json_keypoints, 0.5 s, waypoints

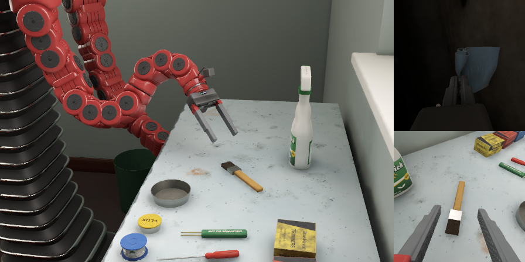R 660 -286 981, 56 -57 -60, -71 -70 0, 60. L 659 -124 700, 85 -38 -36, -32 15 -93, 3. Camera 802 -1464 1526, -16 90 -41, 99 17 -2
{"right": {"points": [592.7, -217.4, 1053.2, 688.3, -258.0, 980.9, 631.4, -314.0, 981.2]}, "left": {"points": [556.5, -78.4, 743.4, 655.0, -122.3, 689.5, 662.5, -125.8, 711.2]}}

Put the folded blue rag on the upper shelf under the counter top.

{"right": {"points": [592.7, -216.9, 1052.9, 688.3, -257.5, 980.7, 631.4, -313.5, 981.0]}, "left": {"points": [529.5, -64.1, 716.5, 629.1, -109.0, 665.8, 635.4, -111.9, 684.6]}}
